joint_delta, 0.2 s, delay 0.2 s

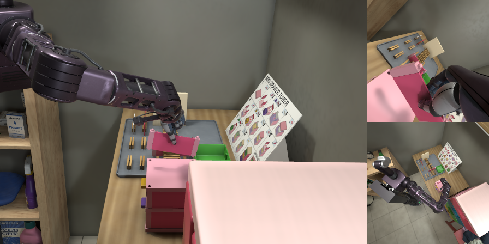R joints 59 99 -80 110 126 -37 -81, 380 -373 1020, 28 -7 -96, 45 89 7, 0, tips 13 32 104, 20 44 105, 6 44 105, -8 35 48, -18 34 44. Torso joints 754. Base. Camera -156 -1198 1525, 51 75 -42, 84 -55 5

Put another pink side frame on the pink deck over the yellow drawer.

R616589307420679491152500t501507498i499496499m499496498r500499501l500500500 B500500500
